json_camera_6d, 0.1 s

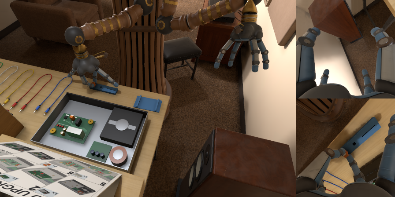R -308 -91 986, 4 64 76, -30 74 -60, 11, tips 0 -15 181, 146 0 158, 0 16 180, -146 0 158. L 421 -150 796, -2 96 28, -100 -2 1, 195, tips 0 110 179, 110 0 179, 0 -110 179, -110 0 179. Base. Camera 753, 0 -63 -78
{"right": {"position": [-0.308, -0.091, 0.986], "rotation": [0.952, 0.207, -0.227, -0.304, 0.738, -0.603], "gripper": 0.011, "thumb": [0.000, -0.015, 0.181], "index": [0.146, 0.000, 0.158], "middle": [0.000, 0.016, 0.180], "ring": [-0.146, 0.000, 0.158]}, "left": {"position": [0.421, -0.150, 0.796], "rotation": [-0.013, 0.276, -0.961, -1.000, -0.023, 0.007], "gripper": 0.195, "thumb": [0.000, 0.110, 0.179], "index": [0.110, 0.000, 0.179], "middle": [0.000, -0.110, 0.179], "ring": [-0.110, 0.000, 0.179]}, "base": [0.000, 0.000, 0.000]}

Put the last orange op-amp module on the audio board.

{"right": {"position": [-0.308, -0.091, 0.986], "rotation": [0.952, 0.207, -0.227, -0.304, 0.738, -0.603], "gripper": 0.000, "thumb": [0.000, 0.002, 0.170], "index": [0.140, 0.000, 0.163], "middle": [0.000, -0.008, 0.164], "ring": [-0.142, 0.000, 0.161]}, "left": {"position": [0.421, -0.150, 0.796], "rotation": [-0.014, 0.276, -0.961, -1.000, -0.022, 0.008], "gripper": 0.195, "thumb": [0.000, 0.110, 0.179], "index": [0.110, 0.000, 0.179], "middle": [0.000, -0.110, 0.179], "ring": [-0.110, 0.000, 0.179]}, "base": [0.000, 0.000, 0.000]}
